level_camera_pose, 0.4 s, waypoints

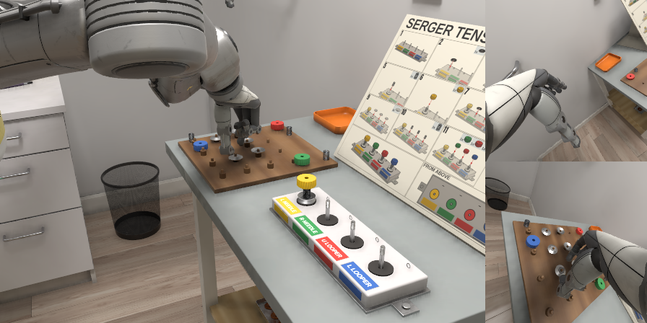R -27 365 871, 0 100 0, 41 0 91, 21, tips 15 25 123, 17 76 124, 7 47 80, -11 43 71. L -97 135 1251, 0 100 0, -97 0 -24, 104, tips 9 10 133, 25 -112 135, 6 -113 135, -11 -113 131. Base. Camera 1222, -2 41 91, 100 4 0
R493591468500600500541500591021t500500500i500500500m500500500r500500500 L476534563500600500403500476104t500500500i500500500m500500500r500500500 B500500500

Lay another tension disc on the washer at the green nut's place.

R493596467500600500541500591019t500501500i500499500m500500499
